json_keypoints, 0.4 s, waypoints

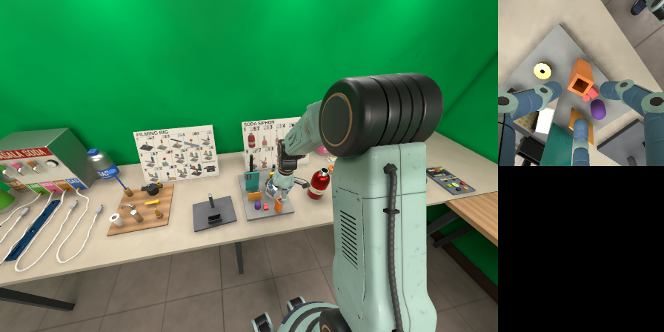R 427 -107 923, -1 0 -100, -15 99 0, 47, tips 0 -32 147, 27 16 146, -27 16 146. Base. Head -20 43. Camera 51 181 1524, 68 -25 -69, -34 -94 0
{"arm": {"points": [428.1, -106.8, 1043.2, 432.4, -140.1, 923.2, 422.1, -73.6, 923.2], "thumb": [0.0, -31.6, 146.8], "index": [27.4, 15.8, 146.5], "middle": [-27.4, 15.8, 146.5]}, "base": [0.0, 0.0, 0.000], "head": [-0.352, 0.755]}

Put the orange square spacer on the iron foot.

{"arm": {"points": [426.0, -107.0, 996.4, 430.4, -140.5, 876.4, 420.0, -73.5, 876.5], "thumb": [0.0, -31.5, 146.8], "index": [27.5, 16.4, 146.6], "middle": [-27.5, 16.4, 146.6]}}
